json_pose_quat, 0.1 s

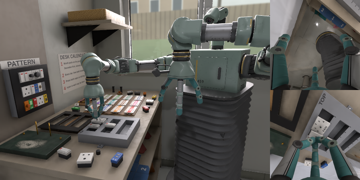R 610 -310 92, 0 0 -100, -47 88 0, 0, tips 0 -6 147, 7 4 147, -6 4 148. L 489 56 198, 0 0 -100, 0 -100 0, 142, tips 0 82 147, 71 -41 147, -71 -41 147. Base. Camera 1016 361 398, -68 -69 -24, -70 71 -3
{"right": {"position": [0.610, -0.310, 0.092], "rotation": [0.001, -0.243, 0.970, 0.001], "gripper": 0.000, "thumb": [0.000, -0.006, 0.147], "index": [0.007, 0.004, 0.147], "middle": [-0.006, 0.004, 0.148]}, "left": {"position": [0.489, 0.056, 0.198], "rotation": [0.001, -1.000, -0.001, 0.001], "gripper": 0.142, "thumb": [0.000, 0.082, 0.147], "index": [0.071, -0.041, 0.147], "middle": [-0.071, -0.041, 0.147]}, "base": [0.000, 0.000, 0.000]}

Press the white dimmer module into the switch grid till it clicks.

{"right": {"position": [0.611, -0.310, 0.075], "thumb": [0.000, -0.001, 0.145], "index": [0.002, 0.001, 0.144], "middle": [0.000, 0.000, 0.144]}}
